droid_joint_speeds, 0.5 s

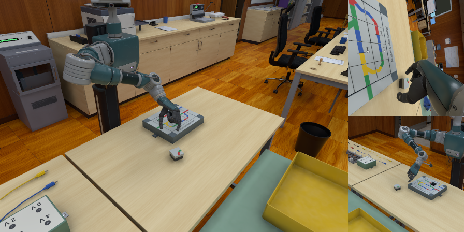R joints 105 43 -119 123 39 -71 56, 534 -128 934, 25 -46 -85, 87 49 0, 40, tips 15 9 124, 15 84 126, 7 44 74, -10 40 66, -21 39 60. Torso joints 666. Base. Camera 1042 -793 1515, -50 69 -53, 79 61 4

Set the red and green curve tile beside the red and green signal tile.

[0.12, 0.30, -0.19, -0.38, 0.28, 1.06, -1.08, 0.59, 0.000, 0.000, 0.000, 0.000, 0.000, 0.000, 0.000, 0.000, 0.000, 0.000, 0.000, 0.000, 0.000, 0.000, 0.000, 0.000, 0.000, 0.000, 0.000]
